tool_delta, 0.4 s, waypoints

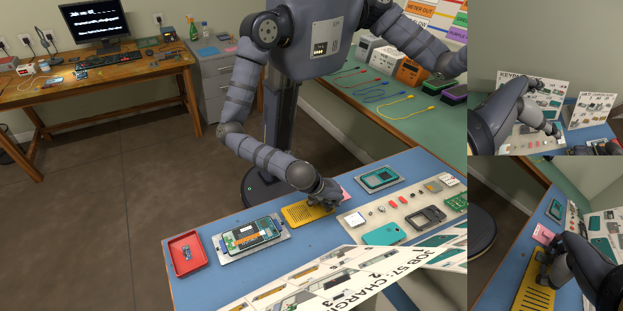R 248 670 471, 4 100 1, 95 -4 32, 16, tips 17 25 106, 17 69 108, 6 43 74, -10 40 66, -21 39 60. L 565 282 453, -74 55 -38, -49 -5 87, 96, tips 15 12 123, 21 -106 124, 4 -106 125, -13 -107 122, -28 -104 102. Base. Camera 680, -4 69 72, 100 5 0

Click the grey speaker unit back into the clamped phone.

R500500500500500500491t500505500i500491500m500500500r500500500l501500500 L500500500 B500500500
